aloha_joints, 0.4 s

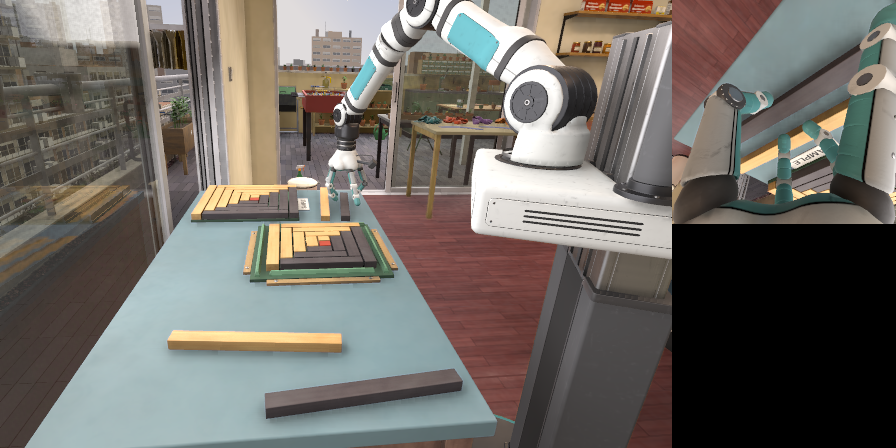R joints 39 53 83 0 43 -57, 539 -391 44, 1 -1 -100, 95 31 0, 52, tips 0 -34 146, 111 -36 131, 20 27 146, -19 27 146, -110 -35 132. Torso joints 733. Base. Camera 193 819 424, 27 -89 -36, -95 -30 3
[0.685, 0.927, 1.450, -0.002, 0.753, -1.000, 0.33, 0.000, -0.034, 0.146, 0.111, -0.036, 0.131, 0.020, 0.027, 0.146, -0.019, 0.027, 0.146, -0.110, -0.035, 0.132, 0.733, 0.000, 0.000, 0.000]

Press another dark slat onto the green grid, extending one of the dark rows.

[0.683, 0.936, 1.449, -0.002, 0.746, -0.994, 0.32, 0.000, -0.033, 0.146, 0.113, -0.036, 0.129, 0.019, 0.026, 0.146, -0.019, 0.026, 0.146, -0.113, -0.036, 0.129, 0.733, 0.000, 0.000, 0.000]
